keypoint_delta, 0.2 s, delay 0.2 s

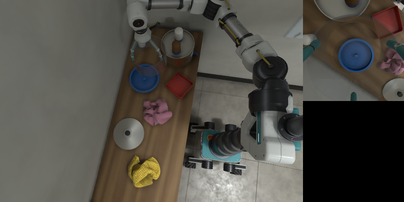R -144 985 554, 1 100 1, -6 1 -100, 162, tips 0 -87 203, 75 44 202, -76 44 202. Base. Camera 1276, -12 96 27, 99 12 0

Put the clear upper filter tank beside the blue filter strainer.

R450594461469500513528500488t500469487i542527476m460526477 B500500500
